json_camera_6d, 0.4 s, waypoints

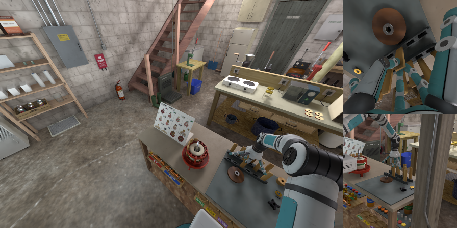R 560 342 845, 0 75 66, 63 -51 58, 10, tips 0 -13 148, 112 -37 129, 8 11 148, -7 10 148, -112 -36 130. Base. Camera 954, 0 -75 -66
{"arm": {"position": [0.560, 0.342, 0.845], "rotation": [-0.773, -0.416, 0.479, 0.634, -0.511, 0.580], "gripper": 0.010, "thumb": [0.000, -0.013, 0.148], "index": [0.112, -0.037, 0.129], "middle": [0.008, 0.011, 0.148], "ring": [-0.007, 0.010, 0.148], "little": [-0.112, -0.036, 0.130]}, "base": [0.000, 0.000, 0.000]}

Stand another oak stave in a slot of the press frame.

{"arm": {"position": [0.560, 0.326, 0.830], "rotation": [-0.773, -0.416, 0.479, 0.634, -0.511, 0.581], "gripper": 0.000, "thumb": [0.000, -0.001, 0.140], "index": [0.106, -0.035, 0.134], "middle": [0.003, 0.003, 0.142], "ring": [-0.001, 0.001, 0.141], "little": [-0.106, -0.034, 0.136]}, "base": [0.000, 0.000, 0.000]}
